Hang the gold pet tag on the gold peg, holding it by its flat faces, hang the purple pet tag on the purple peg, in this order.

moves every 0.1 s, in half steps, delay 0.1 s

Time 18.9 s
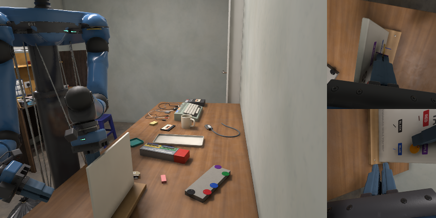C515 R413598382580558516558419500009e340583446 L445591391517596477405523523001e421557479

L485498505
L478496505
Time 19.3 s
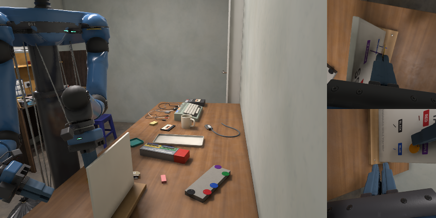C515 R413598382580558516558419500009e340583446 L441590392517596477405523523001e420558480

L483516521485502505500
L491522533477502506500
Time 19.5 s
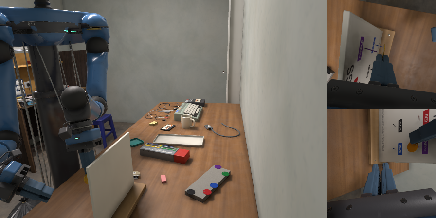C515 R412599381580558516558419500009e340583446 L439591393516595473405522522001e419561482

L498524545470500507500
L504520557468496506500
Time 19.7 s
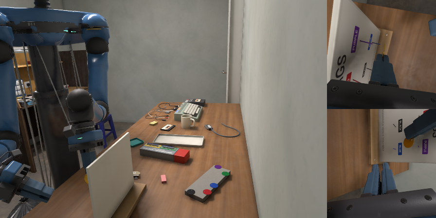C515 R413599381580558516558419500009e339583446 L438594397514592464405522521001e419567489

L504516566468494506500
L501518570466496507500
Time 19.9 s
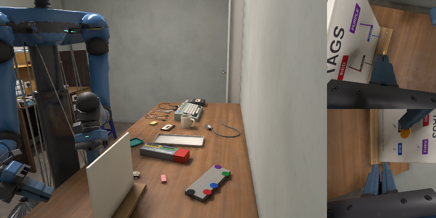C515 R413598382580558516558419500009e340583446 L439596404512587453404522516001e418575500

L501526570467500509500
L504534562468504512500
